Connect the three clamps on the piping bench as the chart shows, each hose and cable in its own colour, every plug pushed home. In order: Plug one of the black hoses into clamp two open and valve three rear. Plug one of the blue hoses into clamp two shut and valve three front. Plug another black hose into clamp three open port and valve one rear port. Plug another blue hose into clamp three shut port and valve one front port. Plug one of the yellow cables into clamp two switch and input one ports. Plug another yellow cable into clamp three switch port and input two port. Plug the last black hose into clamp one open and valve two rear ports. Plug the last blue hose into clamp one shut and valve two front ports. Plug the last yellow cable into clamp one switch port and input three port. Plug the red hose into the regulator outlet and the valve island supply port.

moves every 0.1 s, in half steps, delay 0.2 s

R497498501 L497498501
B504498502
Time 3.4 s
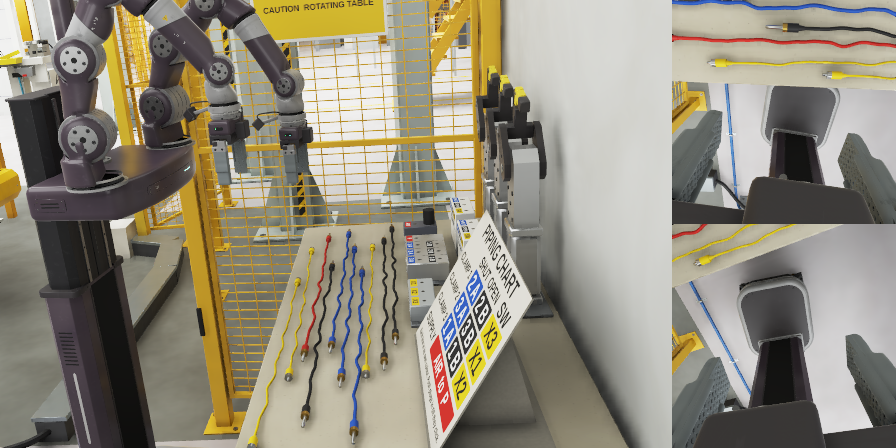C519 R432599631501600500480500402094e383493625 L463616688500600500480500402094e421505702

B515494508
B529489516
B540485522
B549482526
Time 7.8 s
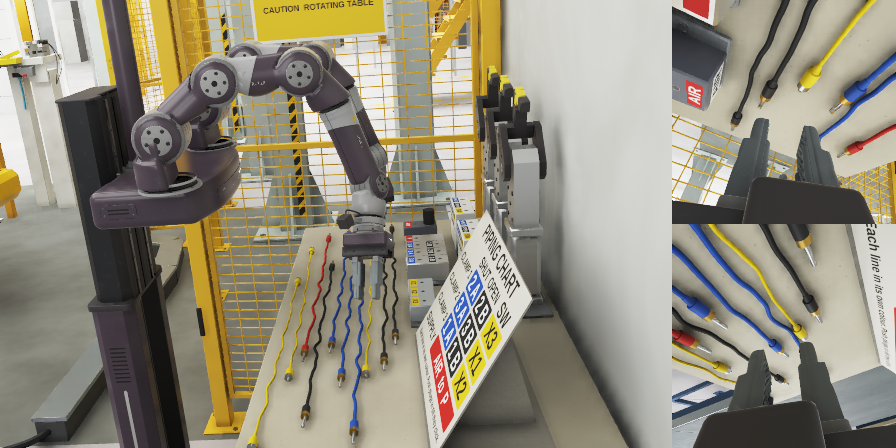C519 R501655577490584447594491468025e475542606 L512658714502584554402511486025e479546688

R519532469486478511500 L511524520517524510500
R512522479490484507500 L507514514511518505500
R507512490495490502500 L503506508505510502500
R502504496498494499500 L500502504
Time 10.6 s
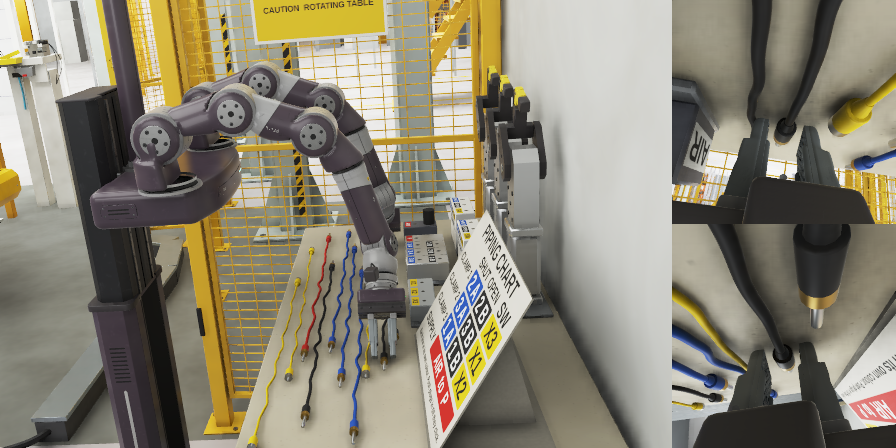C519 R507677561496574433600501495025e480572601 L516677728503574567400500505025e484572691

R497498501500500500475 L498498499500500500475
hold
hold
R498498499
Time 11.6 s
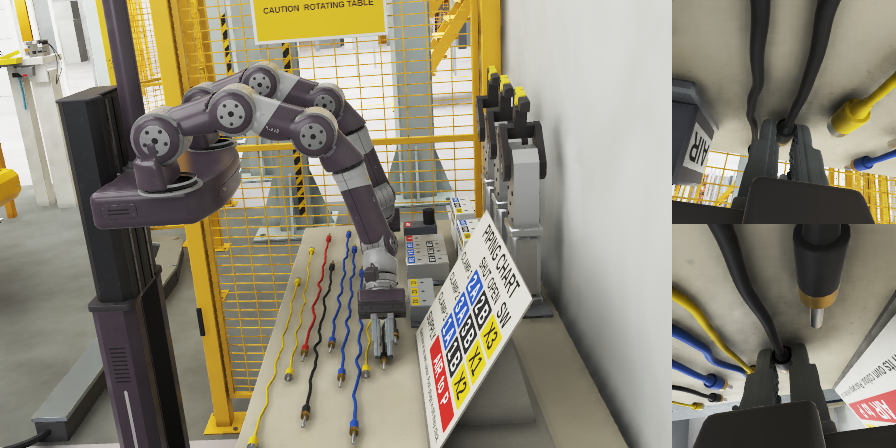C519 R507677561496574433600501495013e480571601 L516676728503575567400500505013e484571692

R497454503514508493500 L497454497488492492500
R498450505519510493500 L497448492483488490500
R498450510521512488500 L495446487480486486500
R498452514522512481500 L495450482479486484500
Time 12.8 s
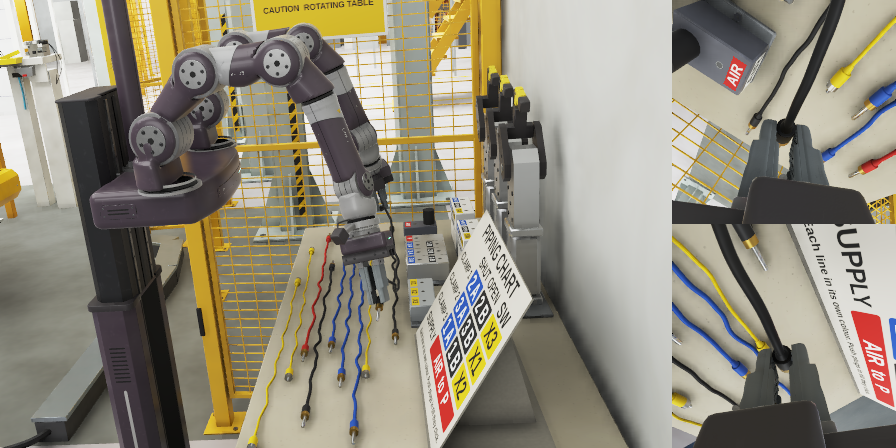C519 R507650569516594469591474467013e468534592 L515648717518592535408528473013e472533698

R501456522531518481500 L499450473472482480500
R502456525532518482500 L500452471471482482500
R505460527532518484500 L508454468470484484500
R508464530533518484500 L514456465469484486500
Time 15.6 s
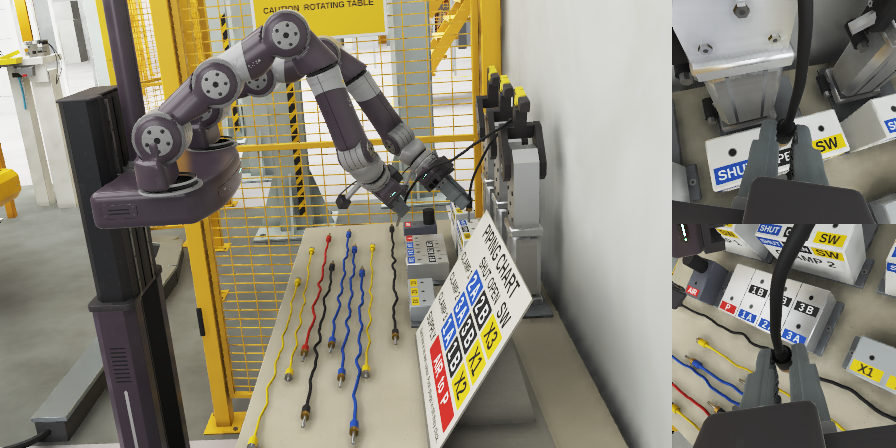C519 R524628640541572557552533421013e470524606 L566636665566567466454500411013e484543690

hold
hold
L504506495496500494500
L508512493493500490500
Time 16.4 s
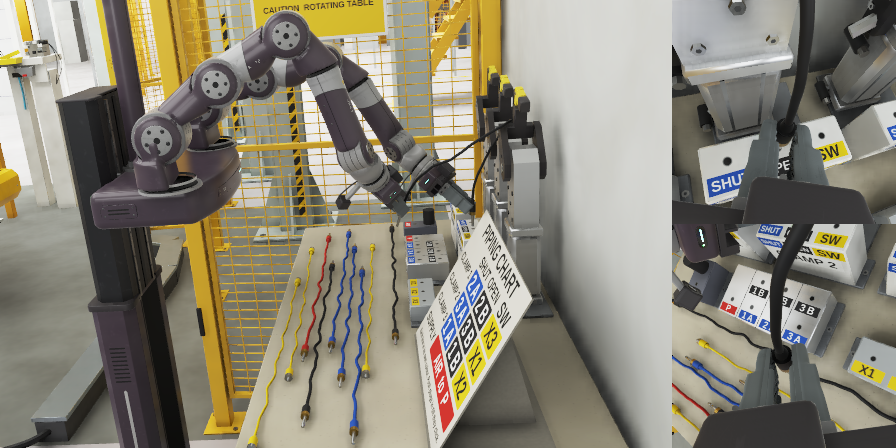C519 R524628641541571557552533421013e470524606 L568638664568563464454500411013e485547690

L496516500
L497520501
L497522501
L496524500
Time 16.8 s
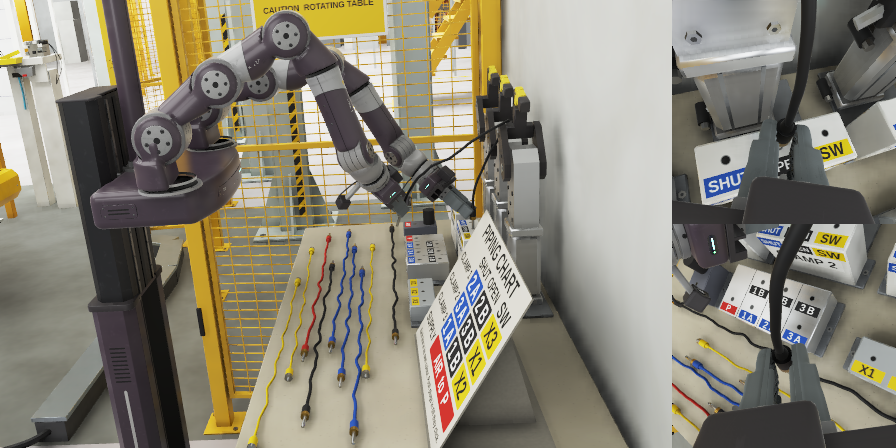C519 R524628641541571557552533421013e470524606 L568641664569563464454500411013e486550690

L496526500
L495526502
L495530502501498503500
L495528502
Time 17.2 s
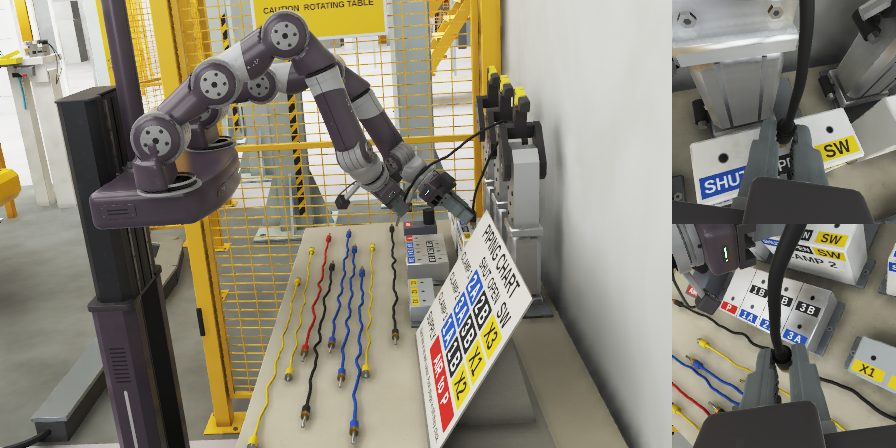C519 R524628640541571557552533421013e470524606 L568644664569562464454500411013e487554690

hold
hold
L497508501
L497500501
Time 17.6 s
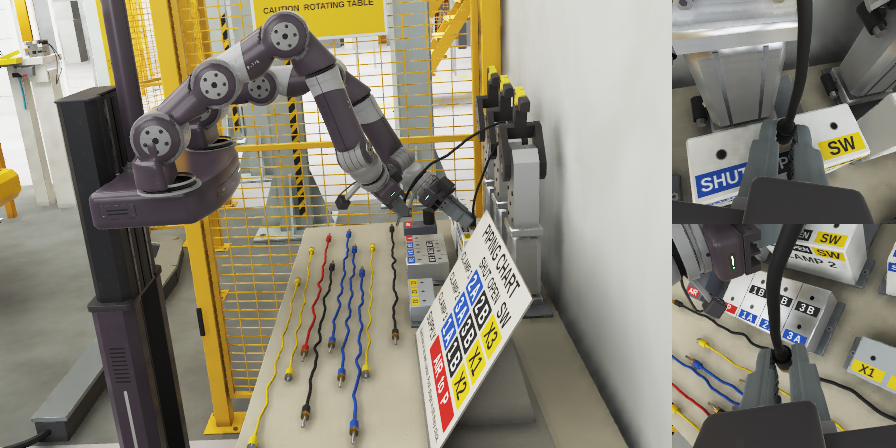C519 R524628640541571557552533421013e470524606 L568647664570561464454500411013e487556690

hold
hold
hold
hold
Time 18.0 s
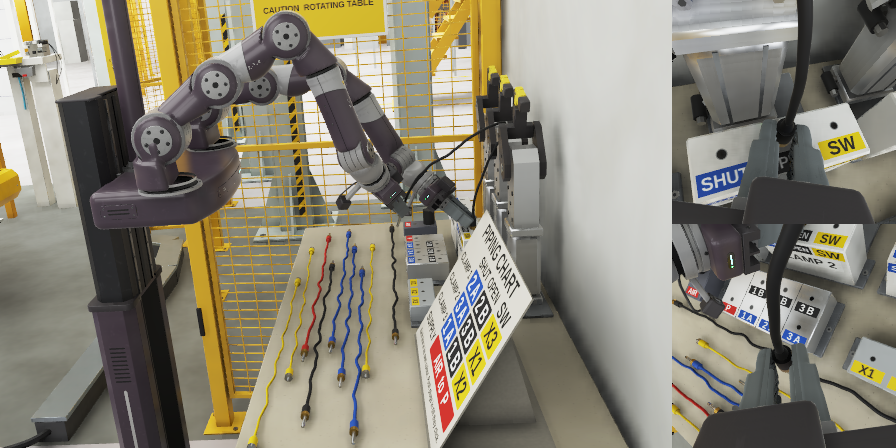C519 R524628640541571557552533421013e470524606 L568647664569562464454500411013e487555689

L497500501502500501515
L497500501502500501512
L498496499
L496494500
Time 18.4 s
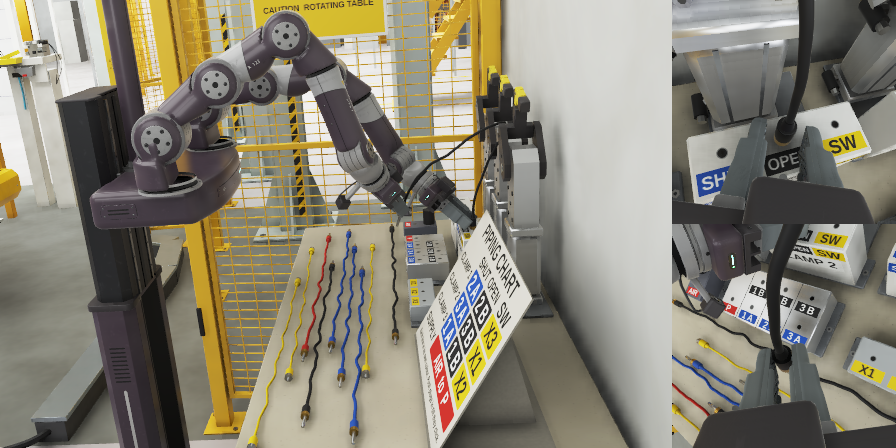C519 R524628641541571557552533421013e470524606 L568647664569563465454500411027e487555689

L490492502
R497498501497500501500 L481490507499500502500
R497498501493500501500 L472486514500500504500
R499498502487500500500 L457476522505500509500
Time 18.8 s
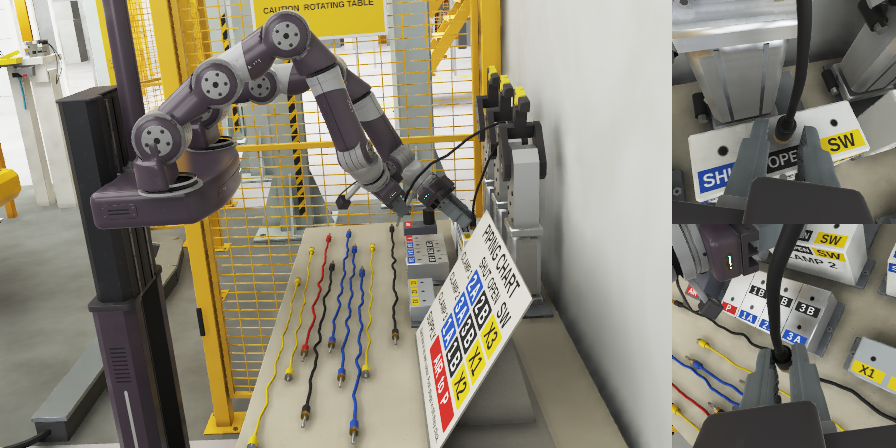C519 R524628641541572557552533421013e470524606 L567647664569563465454500411025e487554689

R500500504481500498500 L440462530509500515500
R507508510479500497500 L426454537512500523500
R514518513481502494500 L418450540513502526500
R525528518485502489500 L416446541513502526500
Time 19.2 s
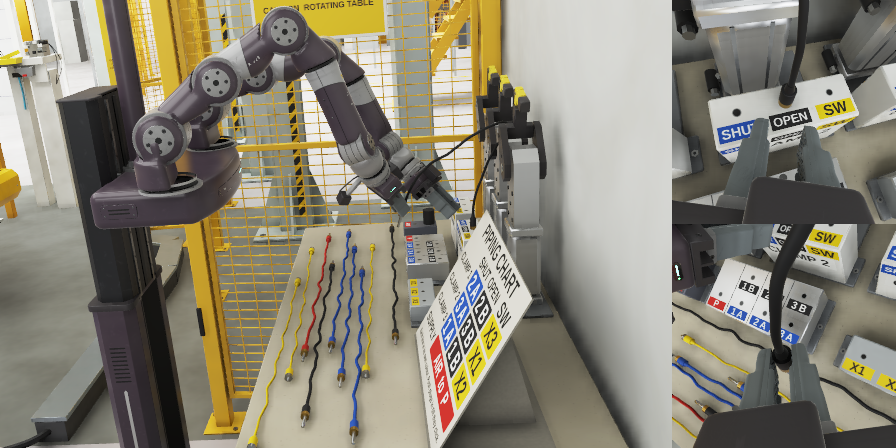C519 R525628641541577548552524418013e469522609 L557640670563570468455500411025e484543692

R533536524491500485500 L416448541512500527500
R539544526495500482500 L412448539514500528500
R540546527498500479500 L411452536513500526500
R542548528500500480500 L411458532511500520500
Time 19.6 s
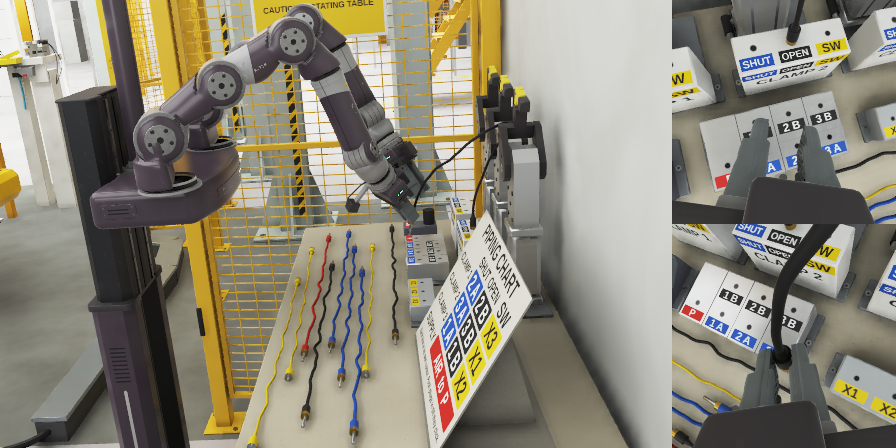C519 R531636646548578541553512416013e471528615 L539628679549583474454499411025e475523695

R540546527500502480500 L415468523507500514500
R534538522499502482500 L433480511
R527532519499500484500 L454490503
R520522514499500488500 L473498501
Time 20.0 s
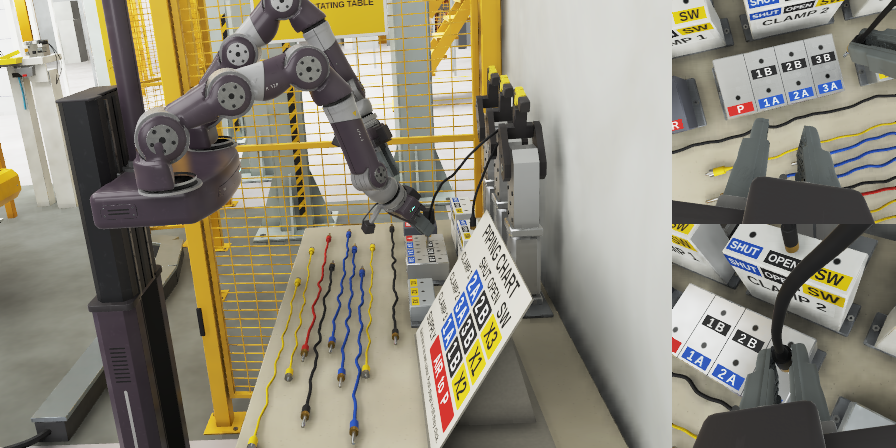C519 R540645652557572541554505416013e477542621 L523620685539590480455500411025e463509697

R512512508
R504504502
R501498498501500498500
hold
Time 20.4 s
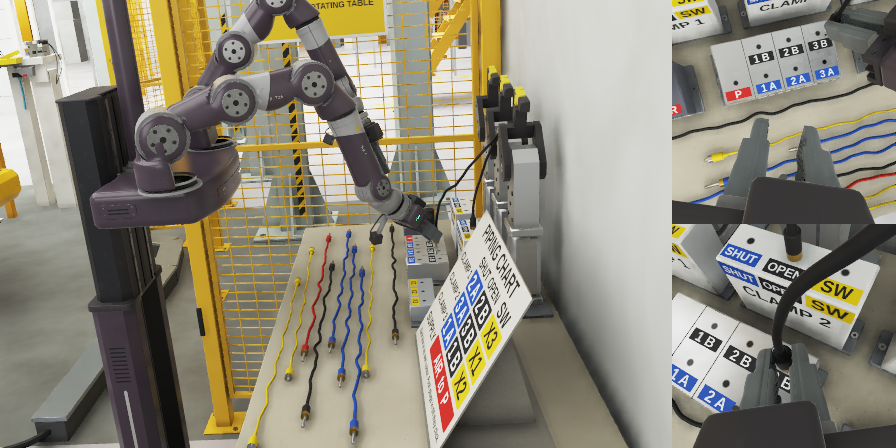C519 R545651655562568540554500416013e478550624 L517619686538590480455500411025e460507698

hold
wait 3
L497500497
hold
hold
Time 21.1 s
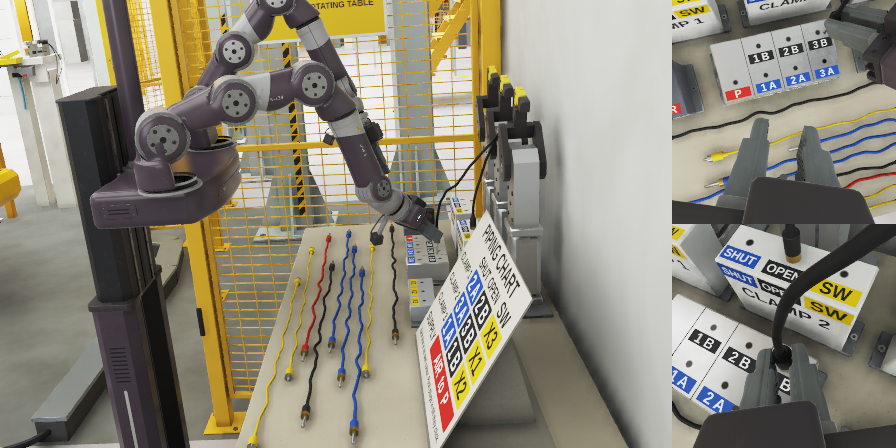C519 R545651655562567540554500416013e478550623 L517619686538590480455499411025e460507698

hold
R502504505502500496500
R505510509503500493500
R503512503
R500508500
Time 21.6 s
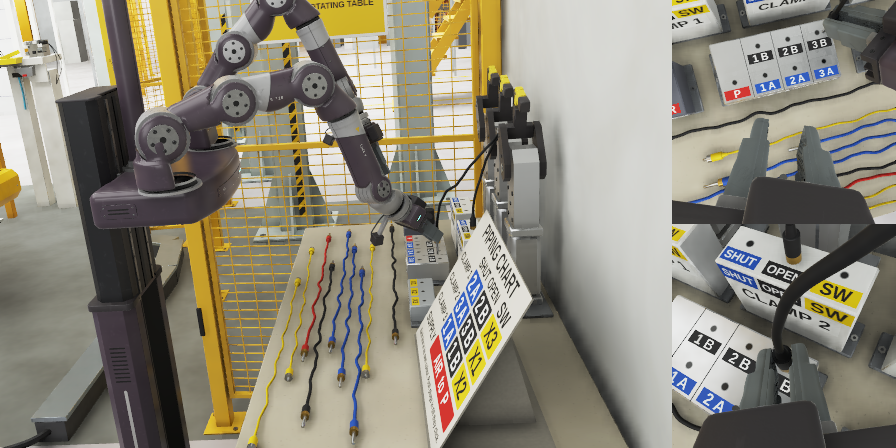C519 R545651656563566541554500416013e478551624 L517619685538590480455499411025e460507697

R498510499
R496514498
R496518498
R496522498
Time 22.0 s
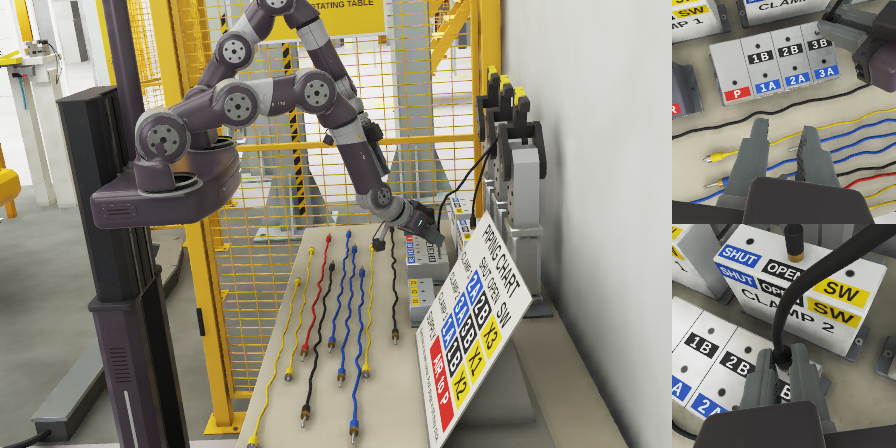C519 R546654657564564541554500416013e479555624 L517619685538590480455499411025e460507697

R496522498
R495522498
R495524498
R495526498
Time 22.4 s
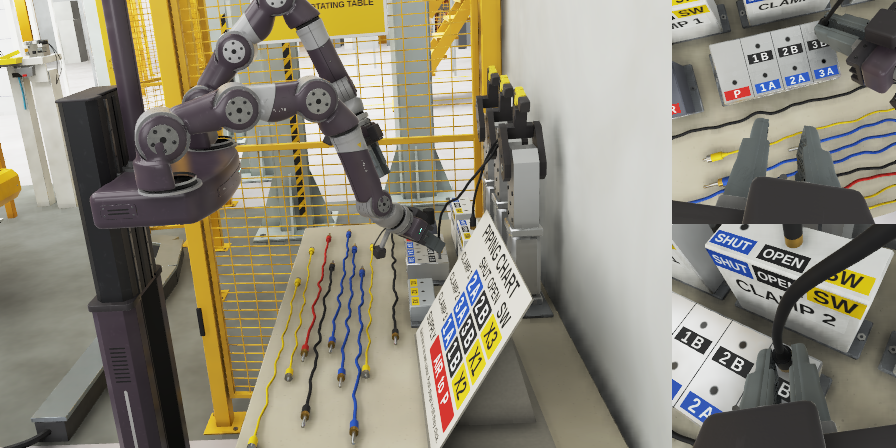C519 R546658657565564541554500416013e479559624 L517619685538590480455499411025e460507697

R495528498
R495524498
R495518498
hold
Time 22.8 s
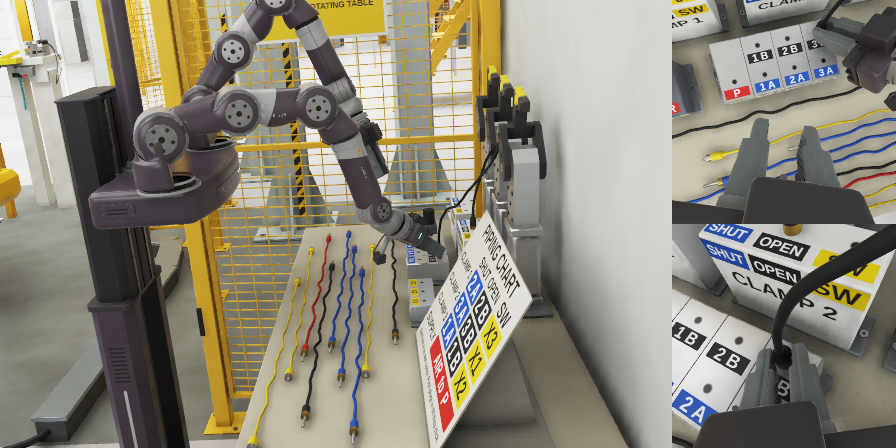C519 R546661657566563542554499416013e480563624 L517619685538590480455500411025e460507697

R495506498
R495500498
hold
hold
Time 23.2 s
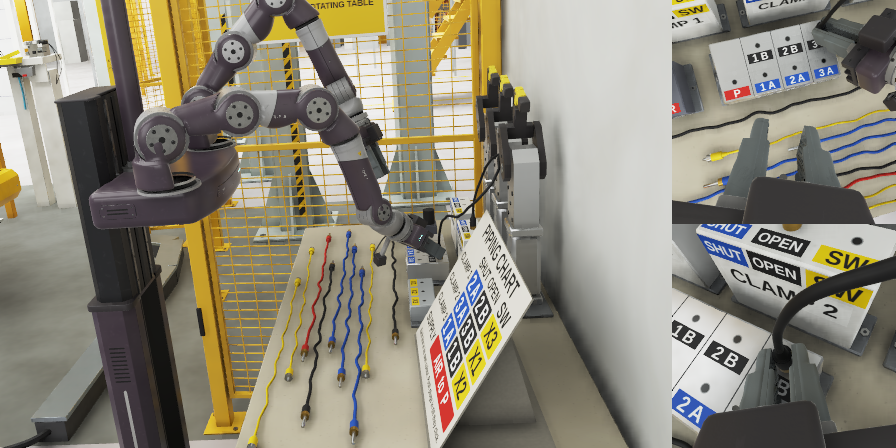C519 R546662657565563542554500416013e480563624 L517619685538590480455499411025e460507697

R495498498
hold
R495498498499500502514 L496498498502502501500
R495498498499500502511 L496502500504504502500
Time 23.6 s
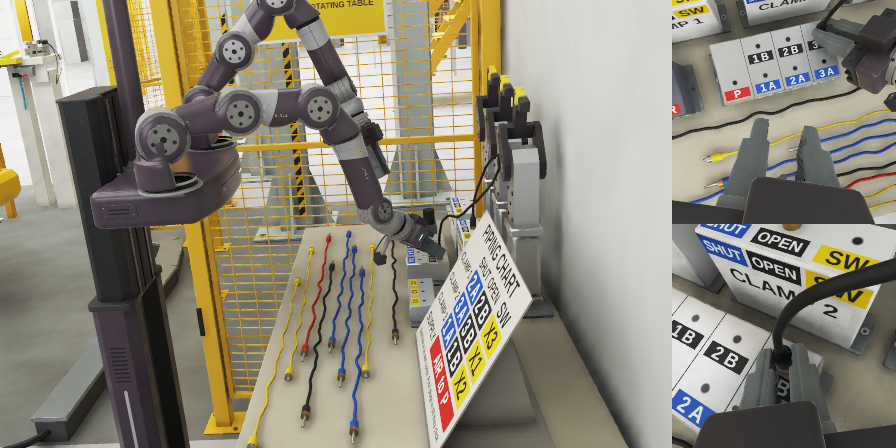C519 R546662657565564541554500416013e480563624 L517619685538590480455499411025e460507697

R496496498500500500500 L492508503505504502500
R496498498 L489516506510508502500
R495496498 L485522509512514503500
R488492492499500502500 L485526509513520500500
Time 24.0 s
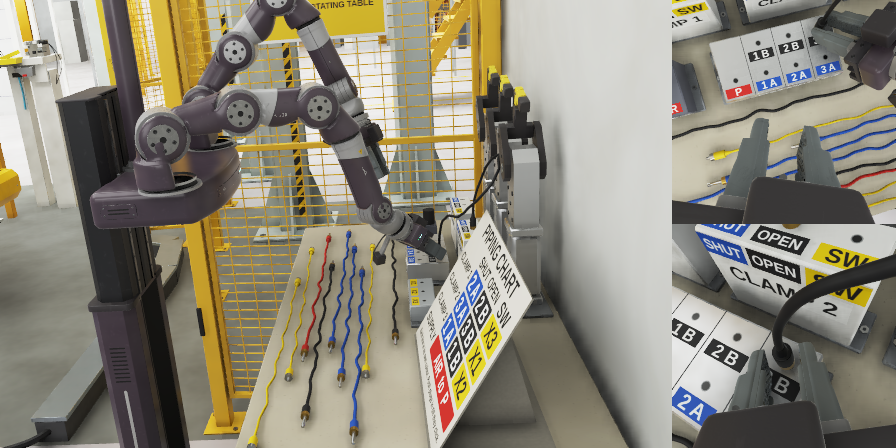C519 R546662656564564541554500416024e480562624 L517620686536591481453501412025e461507697

R481488489498500504500 L483532512517522497500
R471478482494500508500 L483534514521522497500
R459468475491500516500 L482532516524520500500
R447458467488500521500 L477534516527520504500
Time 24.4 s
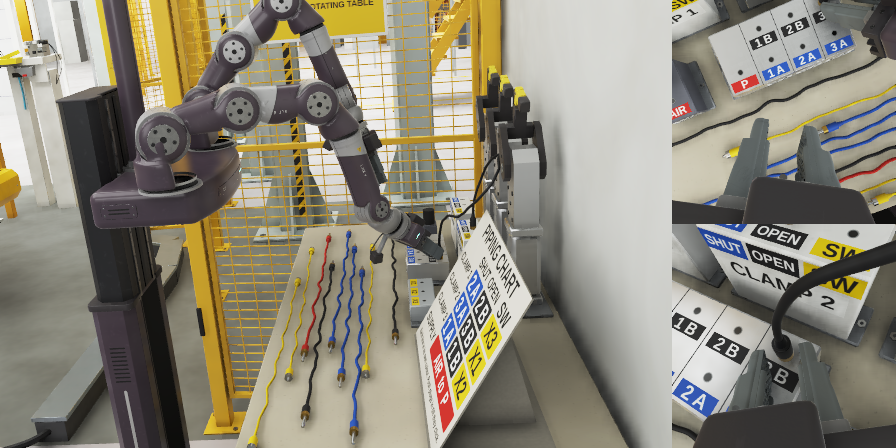C519 R544661655564565541554500416024e480559624 L515625688534593486442508419025e463510697

R440450464487498525500 L477534516528522506500
R437446460487498525500 L479534517529522509500
R438448457487496523500e487454490 L479534517530522511500e509532480
R443460452486494520500e479436475 L480534515530522511500e509532480
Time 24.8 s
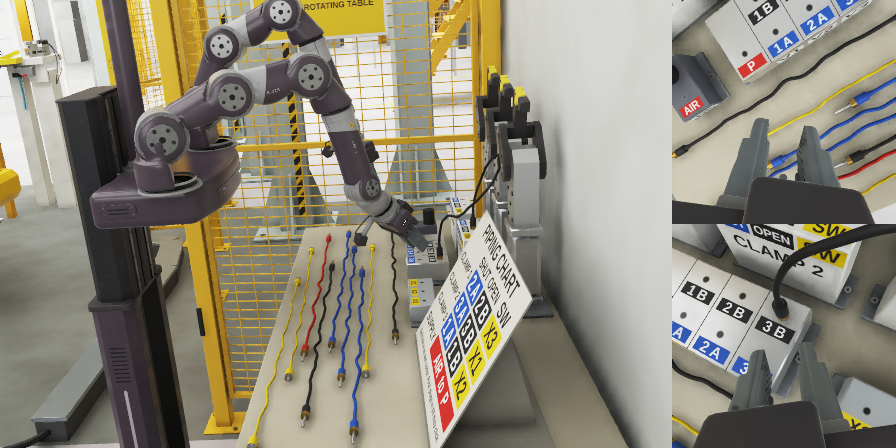C519 R533652648553577535554500416024e476543621 L510634692530595500428523434025e463516694

R447474447485490518500e484454473 L479532517527522512500
R455494440482486516500 L479532517526522514500
R460510433478484514500 L479532517526520514500
R466520430473482512500 L482532516526520516500
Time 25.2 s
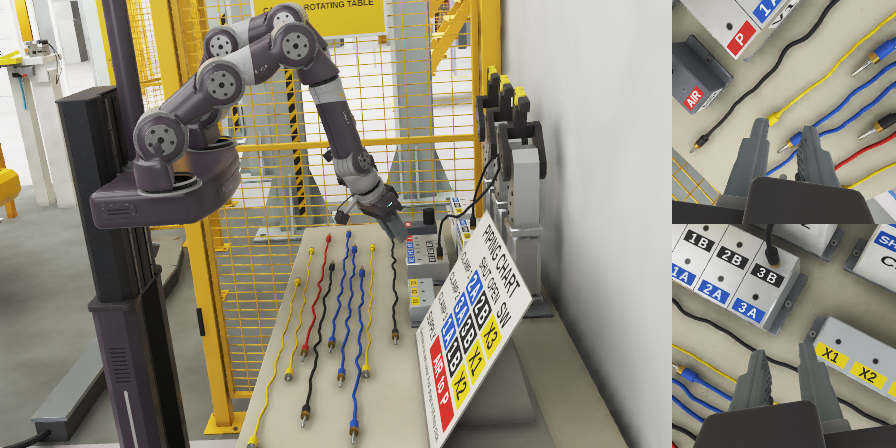C519 R521643638540587529558500419024e472529616 L506642696522596516416527453025e466523690

R469522429470482508500 L481532518526520516500
R471520438471486506500 L483526514523518513500
R476514447473488505500 L486520511519514511500
R476512452476488504500 L486518511517512512500
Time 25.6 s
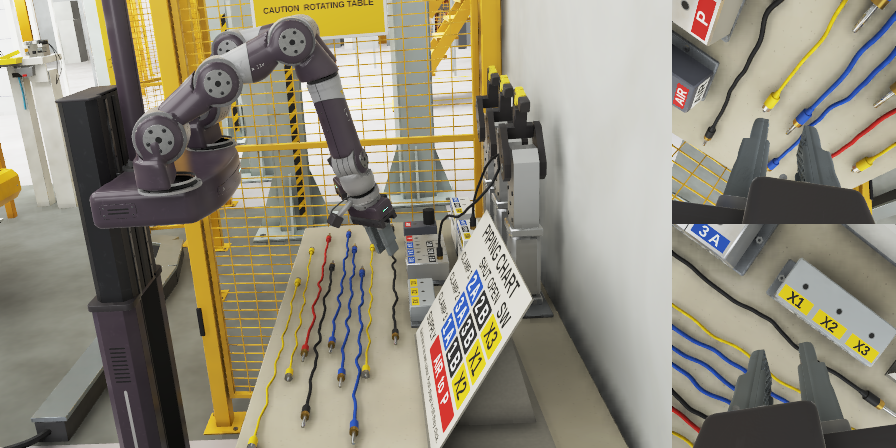C519 R514647623529594516569491428024e472528611 L502650700514593533407523472025e471530685

R474516446475486506500 L485522513518514513500
R470518436470484508500 L483526514524516515500
R470520427466482511500 L482528516527518519500
R469520424466482513500 L483528519527518517500
